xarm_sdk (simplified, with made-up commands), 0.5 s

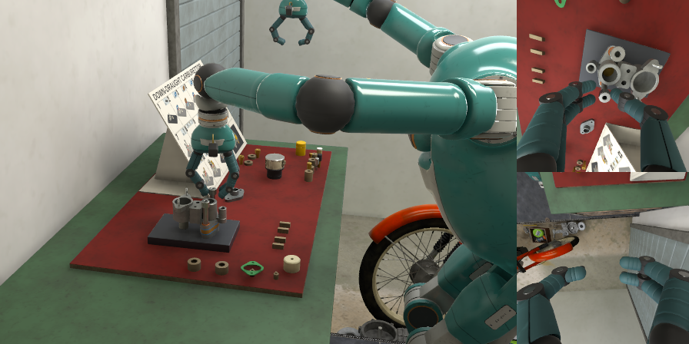R 540 -526 298, 1 0 -100, 100 1 1, 42, tips 0 -30 129, 12 29 130, -12 29 130. L 596 218 115, 0 0 -100, 98 22 0, 20, tips 0 19 145, 12 -18 147, -12 -18 146. Base. Camera 303 1259 610, 17 -91 -39, -98 -19 2
right.set_servo_cartesian([540.0, -526.0, 297.6, 179.6, 0.1, 90.5])
right.set_gripper_position(286)
right.move_thumb(0.0, -30.4, 129.0)
right.move_index(11.5, 29.0, 130.3)
right.move_middle(-11.5, 29.4, 130.4)
left.set_servo_cartesian([595.8, 218.2, 114.8, 179.9, 0.2, 102.6])
left.set_gripper_position(135)
left.move_thumb(0.0, 19.3, 145.2)
left.move_index(11.5, -17.8, 146.5)
left.move_middle(-11.5, -18.1, 146.2)
base.move(0.0, 0.0, 0.0)

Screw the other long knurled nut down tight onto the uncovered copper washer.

right.set_servo_cartesian([539.9, -526.0, 297.4, 179.6, 0.1, 90.5])
right.set_gripper_position(283)
right.move_thumb(0.0, -30.0, 129.0)
right.move_index(11.5, 28.9, 130.4)
right.move_middle(-11.5, 29.1, 130.3)
left.set_servo_cartesian([591.6, 214.7, 115.2, 180.2, 0.0, 167.9])
left.move_thumb(0.0, 18.6, 145.1)
left.move_index(11.5, -17.6, 146.1)
left.move_middle(-11.5, -18.8, 146.7)
